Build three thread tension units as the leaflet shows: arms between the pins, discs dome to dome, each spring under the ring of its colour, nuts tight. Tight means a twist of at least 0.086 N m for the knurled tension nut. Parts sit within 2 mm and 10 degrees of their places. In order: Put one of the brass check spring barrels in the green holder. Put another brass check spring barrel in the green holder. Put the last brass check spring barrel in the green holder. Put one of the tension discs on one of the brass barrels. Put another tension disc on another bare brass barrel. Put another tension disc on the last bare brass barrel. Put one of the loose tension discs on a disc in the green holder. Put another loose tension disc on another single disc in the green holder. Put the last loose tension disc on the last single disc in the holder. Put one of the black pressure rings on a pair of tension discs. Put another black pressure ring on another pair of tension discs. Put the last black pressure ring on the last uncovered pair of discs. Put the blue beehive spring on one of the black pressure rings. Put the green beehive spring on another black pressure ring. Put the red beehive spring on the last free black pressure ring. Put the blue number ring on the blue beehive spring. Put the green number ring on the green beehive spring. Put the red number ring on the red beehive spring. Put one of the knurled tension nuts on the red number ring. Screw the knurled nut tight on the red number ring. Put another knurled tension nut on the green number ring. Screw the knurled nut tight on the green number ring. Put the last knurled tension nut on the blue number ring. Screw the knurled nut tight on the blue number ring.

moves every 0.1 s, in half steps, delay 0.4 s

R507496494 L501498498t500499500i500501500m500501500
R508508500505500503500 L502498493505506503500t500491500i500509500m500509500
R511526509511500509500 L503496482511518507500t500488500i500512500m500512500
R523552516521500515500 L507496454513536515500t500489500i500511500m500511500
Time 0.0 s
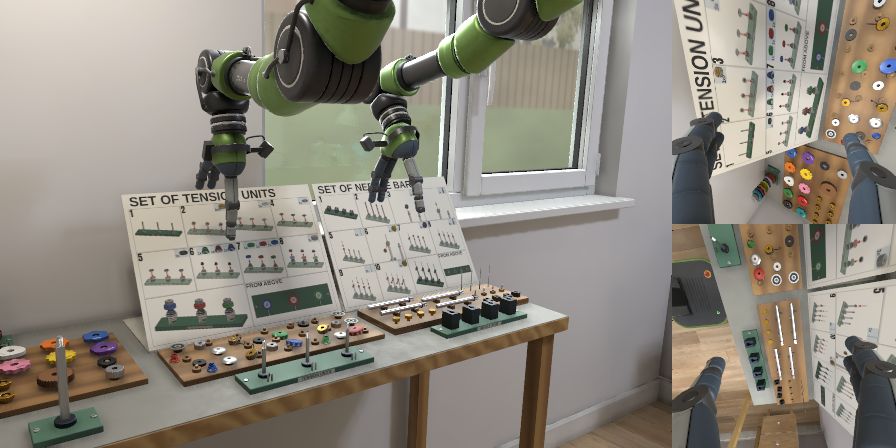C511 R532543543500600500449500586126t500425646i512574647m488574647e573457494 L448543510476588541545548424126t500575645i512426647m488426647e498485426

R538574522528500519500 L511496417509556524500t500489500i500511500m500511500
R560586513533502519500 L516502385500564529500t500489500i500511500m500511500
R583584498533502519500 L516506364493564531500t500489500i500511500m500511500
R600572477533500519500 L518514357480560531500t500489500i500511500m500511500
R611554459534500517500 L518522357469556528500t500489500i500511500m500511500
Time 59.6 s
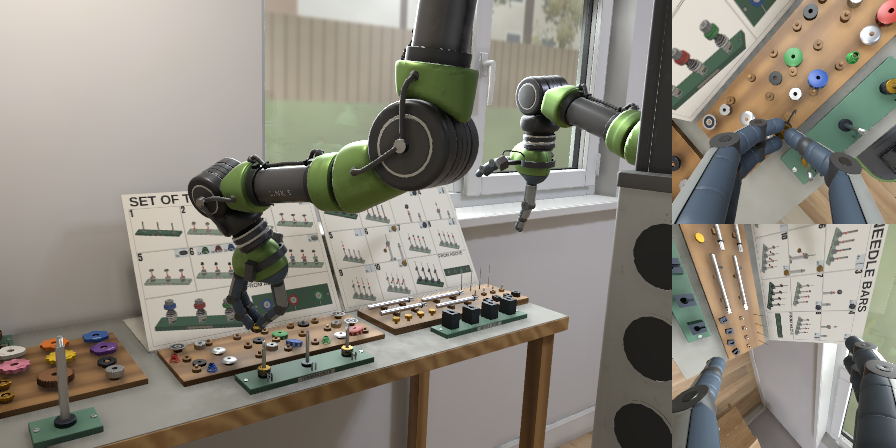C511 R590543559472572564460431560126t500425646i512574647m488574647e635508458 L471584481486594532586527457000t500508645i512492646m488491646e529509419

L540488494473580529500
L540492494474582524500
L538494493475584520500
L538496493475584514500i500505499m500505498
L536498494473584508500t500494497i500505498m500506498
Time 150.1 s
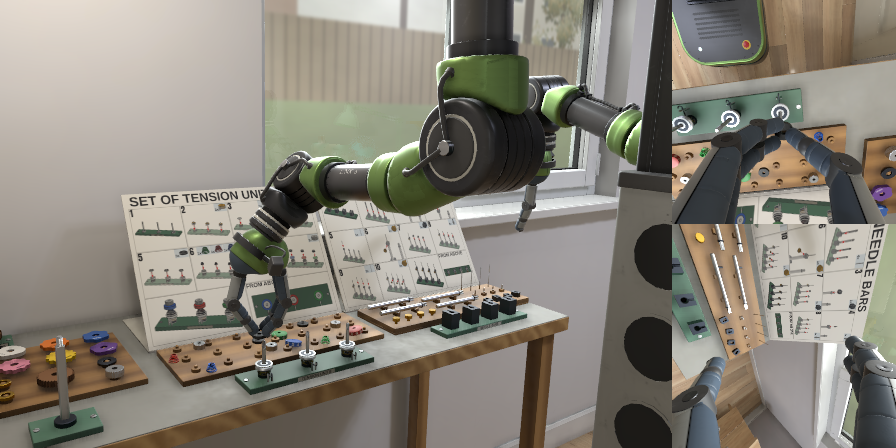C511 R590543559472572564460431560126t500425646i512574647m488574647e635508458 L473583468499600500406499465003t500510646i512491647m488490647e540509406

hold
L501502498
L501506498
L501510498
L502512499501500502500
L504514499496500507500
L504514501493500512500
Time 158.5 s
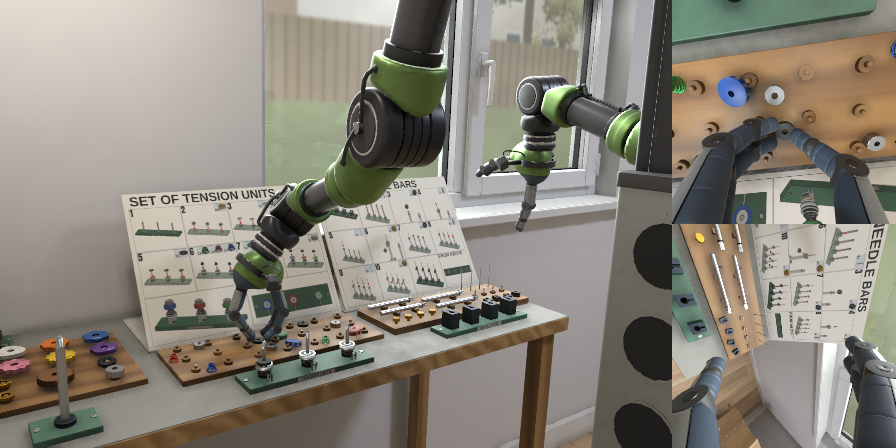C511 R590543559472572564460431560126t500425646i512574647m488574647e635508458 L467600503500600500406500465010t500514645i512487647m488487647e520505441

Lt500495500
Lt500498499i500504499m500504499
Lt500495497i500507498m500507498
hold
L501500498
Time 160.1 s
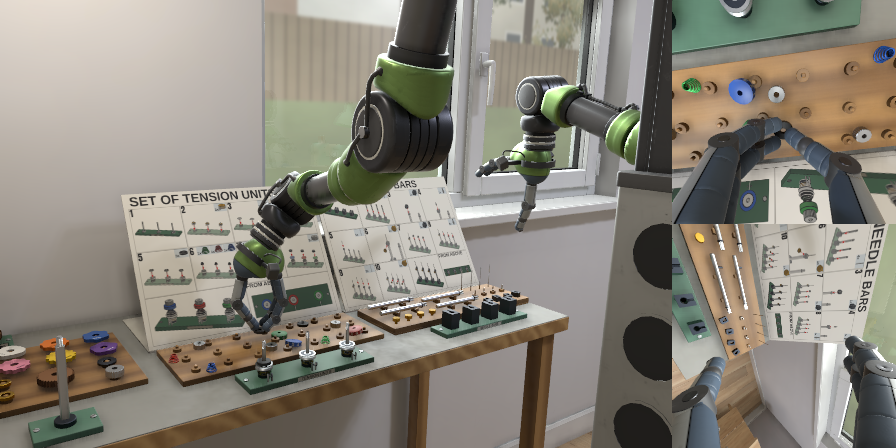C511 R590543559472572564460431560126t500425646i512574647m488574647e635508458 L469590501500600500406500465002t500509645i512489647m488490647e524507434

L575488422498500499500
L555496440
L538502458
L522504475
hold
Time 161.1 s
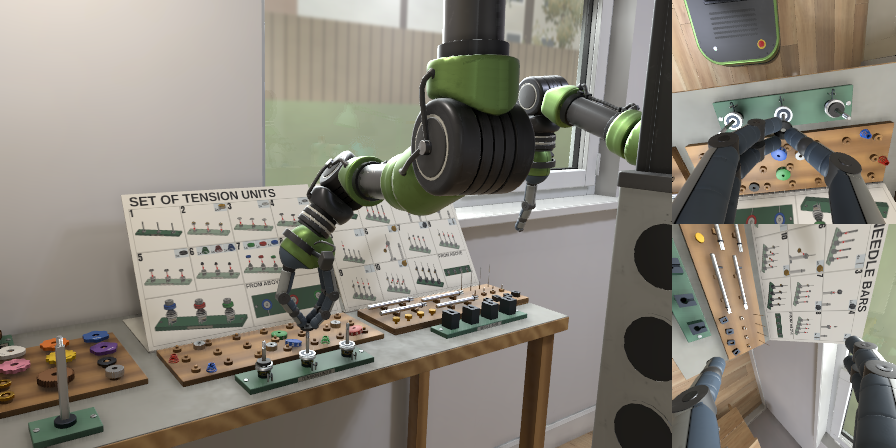C511 R590543559472572564460431560126t500425646i512574647m488574647e635508458 L490584479500600500406500465002t500509645i512489647m488490647e537509407

L501504498
L501508498
L502512499499500502500
L502514501497500509500
L504514501493500512500
L504512501495500512500
L502512499497500503500
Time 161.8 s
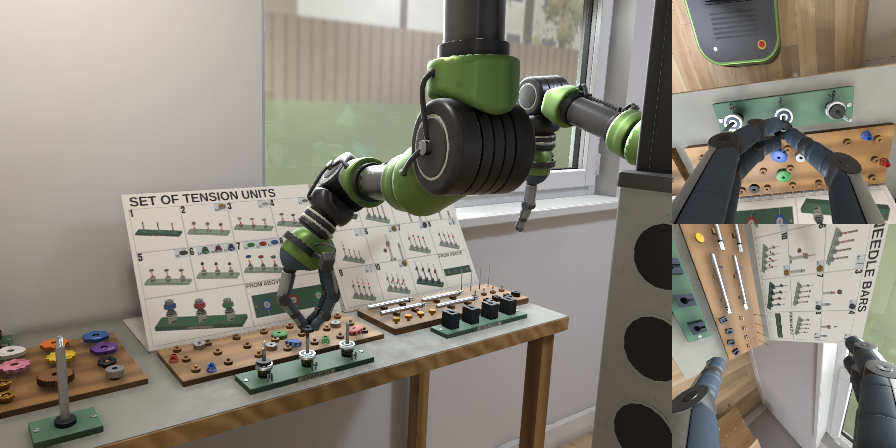C511 R590543559472572564460431560126t500425646i512574647m488574647e635508458 L490585479500600499406500465002t500509645i512489647m488491647e537509407

L498508501497500488500
L496504499498500480500
L494504495508500479500
L498504494517500489500
L502502493521500506500
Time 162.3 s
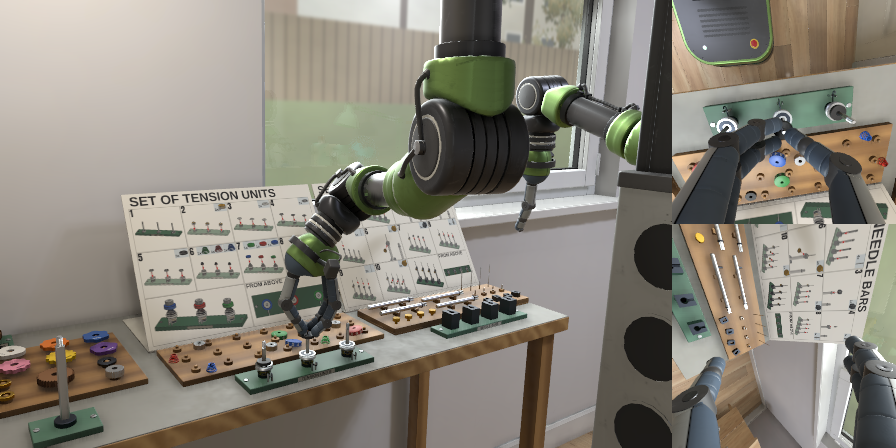C511 R590543559472572564460431560126t500425646i512574647m488574647e635508458 L491587479495600496406494465002t500510646i512490647m488491647e536509409

L505500496511500517500
L506500500496500520500
L505502503487500512500
L501508502489500499500
L498510501497500490500
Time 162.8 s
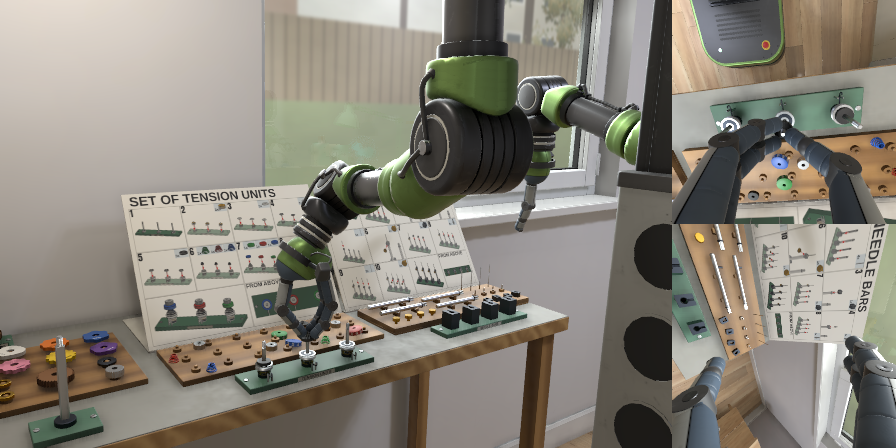C511 R590543559472572564460431560126t500425646i512574647m488574647e635508458 L490588479502600503406503465002t500510645i512490647m488491647e537509405

L498514499
L499514498503500495500
L501514498
L501514498
L502516499
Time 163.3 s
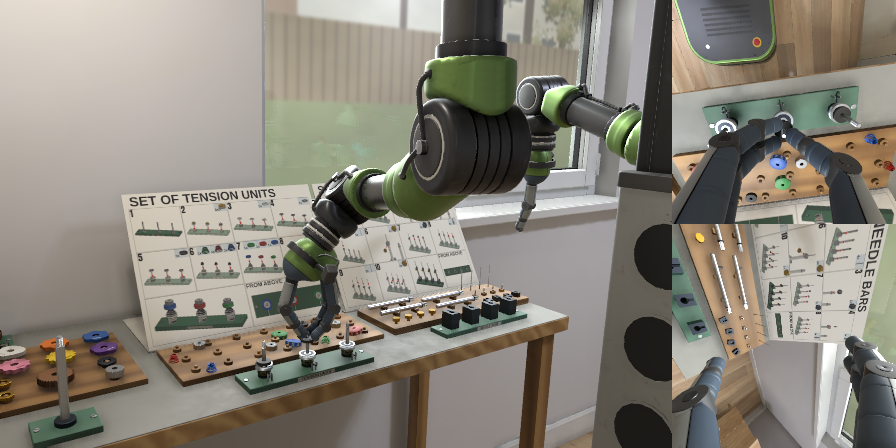C511 R590543559472572564460431560126t500425646i512574647m488574647e635508458 L490589479499600499406498465002t500510645i512490647m488491647e536509408

L502516499
L502514499
L502512499
hold
hold
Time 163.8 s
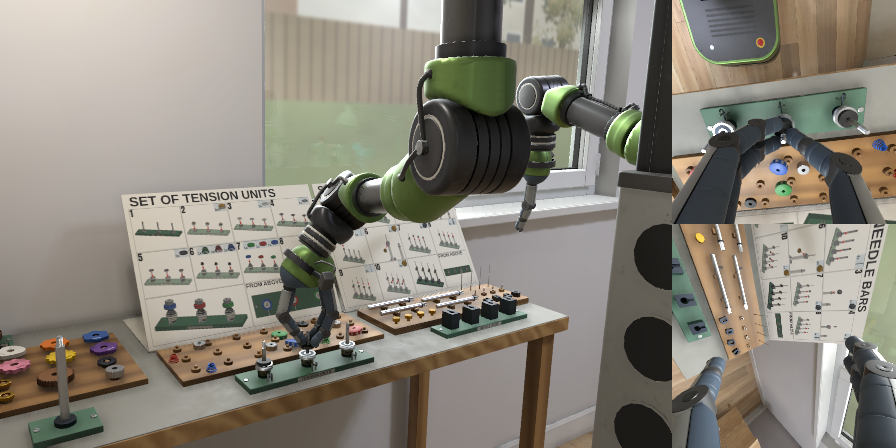C511 R590543559472572564460431560126t500425646i512574647m488574647e635508458 L490592479500600500406500465002t500510645i512490647m488491647e536509409

hold
hold
Lt500497498i500503498m500502498
Lt500504499i500497499m500496499
Lt500510500i500491500m500491500
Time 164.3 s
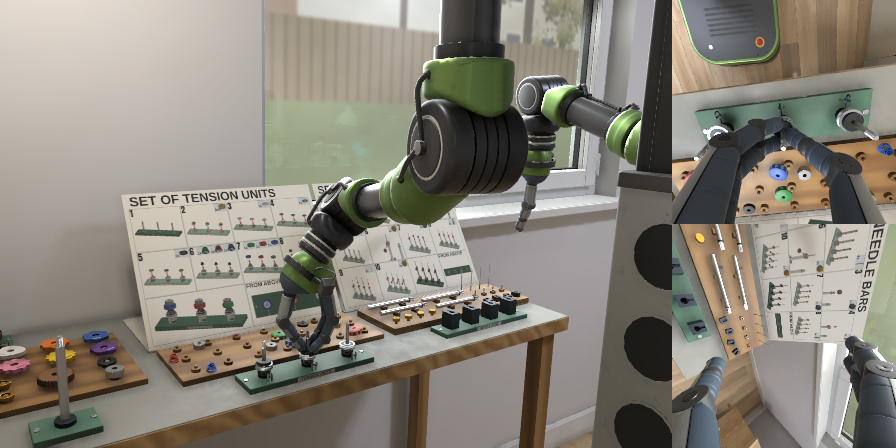C511 R590543559472572564460431560126t500425646i512574647m488574647e635508458 L490594479500600500406500465002t500510645i512490647m488491647e536509409

L499500498t500511501i500490501m500489501
Lt500509501i500492501m500492501
Lt500504500
Lt500501500
hold
L502490499
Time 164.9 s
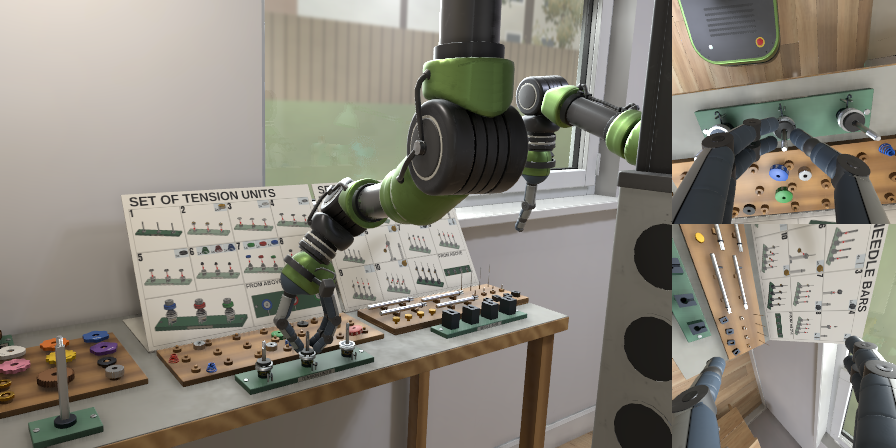C511 R590543559472572564460431560126t500425646i512574647m488574647e635508458 L490594479500600500406500465021t500520646i512482647m488482647e536509409

L502480499
L502458499
L501440502
L497442532500498500500
L494460571500496500500
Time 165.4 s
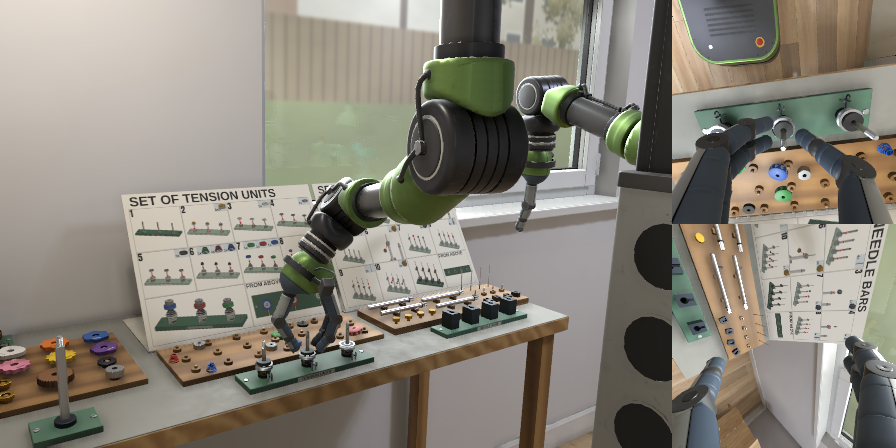C511 R590543559472572564460431560126t500425646i512574647m488574647e635508458 L490593479500600500406500465024t500521646i512480647m488480647e536509409

L491482605500494500500
L490496622
L489504626500496500500
L489510626500496500500
L489516624502494499500
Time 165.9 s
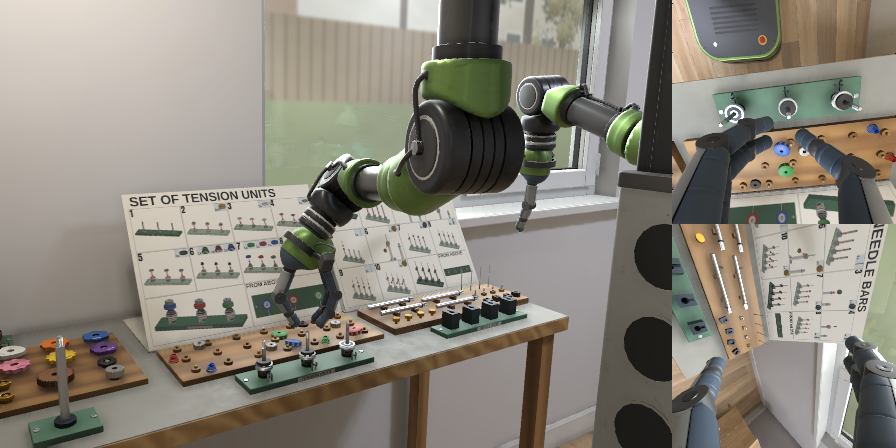C511 R590543559472572564460431560126t500425646i512574647m488574647e635508458 L490584487500600500407500464024t500521646i512480647m488480647e534510415

L490524622
L492532607502496499500
L493538588502496499500
L496536557
L499530532
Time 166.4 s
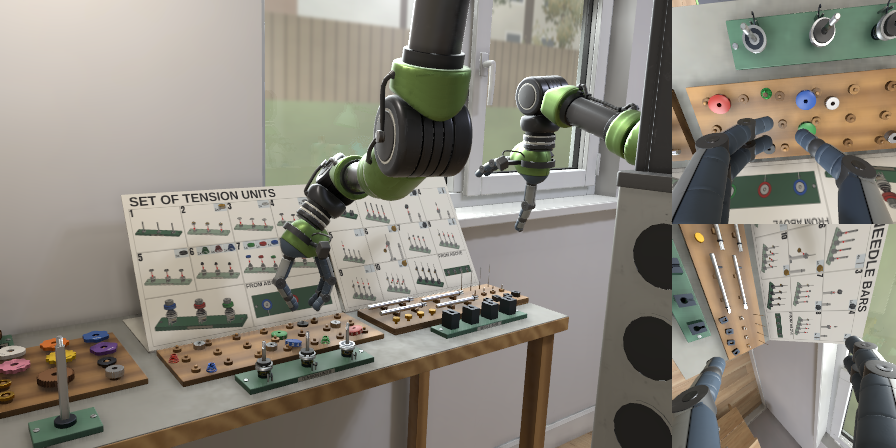C511 R590543559472572564460431560126t500425646i512574647m488574647e635508458 L487587513500600500408500460024t500521646i512480647m488480647e526506441

L501520510
L501510502
L499502498500500500500
hold
hold
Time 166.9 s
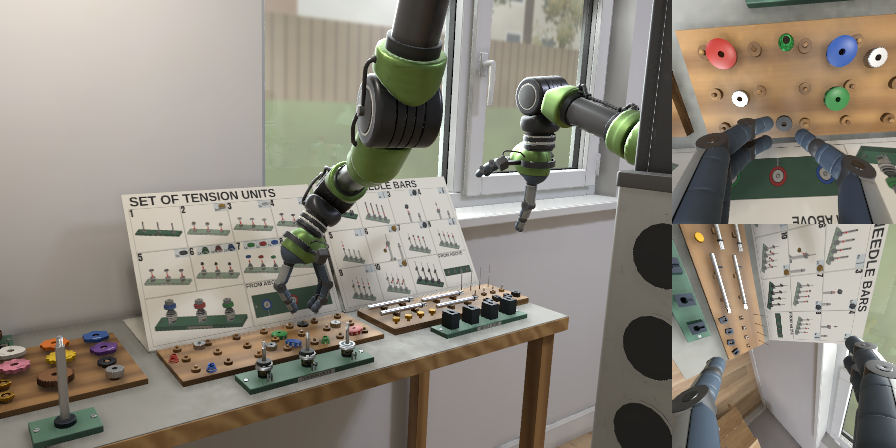C511 R590543559472572564460431560126t500425646i512574647m488574647e635508458 L486594525500600500409500459024t500521646i512480647m488480647e522499458

hold
hold
L501500498t500497500i500504500m500503500
L501502498500496500500t500495500i500506500m500506500
L501508498500492500500t500495500
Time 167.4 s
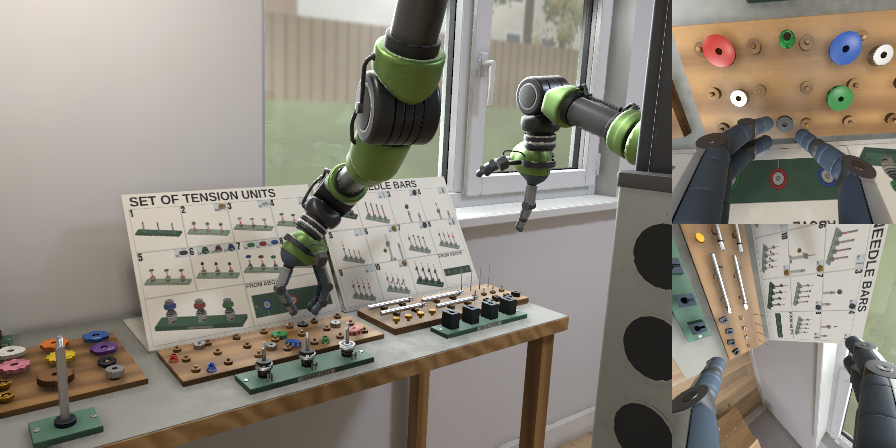C511 R590543559472572564460431560126t500425646i512574647m488574647e635508458 L486595525500600500409500459024t500521646i512480647m488480647e522499458

L499510498500488500500t500497499i500503499m500503499
L499512498500488500500i500502499
L499514498t500499500m500501500
L501514498
L501514498
